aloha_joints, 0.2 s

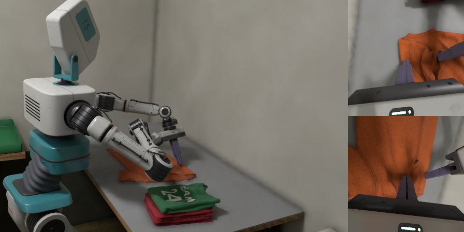R joints 49 40 -65 127 31 -94 169, 472 -146 37, 55 1 -83, 83 -14 54, 2. L joints 79 -11 -82 32 97 -64 -60, 592 -151 36, 6 -48 -87, -99 10 -12, 0. Torso joints 320. Base. Camera -509 -1384 725, 62 74 -27, 78 -63 8
[1.376, -0.189, -1.440, 0.564, 1.687, -1.122, -1.050, 0.00, 0.858, 0.706, -1.139, 2.213, 0.537, -1.640, 2.946, 0.02, 0.320, 0.000, 0.000, 0.000]

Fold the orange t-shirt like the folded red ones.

[1.365, -0.195, -1.439, 0.552, 1.682, -1.115, -1.059, 0.00, 0.858, 0.706, -1.139, 2.213, 0.535, -1.640, 2.947, 0.01, 0.320, 0.000, 0.000, 0.000]
